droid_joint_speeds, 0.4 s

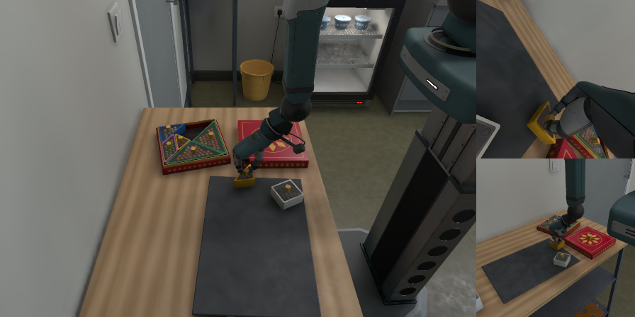R joints 0 68 116 -43 -12, 521 7 895, 4 -12 -99, 99 16 2, 4, tips 16 33 125, 16 58 126, 7 45 65. Torso joints 880. Base. Camera 604 692 1564, -6 -74 -67, -100 7 2

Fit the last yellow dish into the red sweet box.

[0.04, -0.02, 0.02, 0.02, 0.55, 1.00, 0.000, 0.000, 0.000, 0.000, 0.000, 0.000, 0.000, 0.000, 0.000, 0.000, 0.000, 0.000, 0.000]
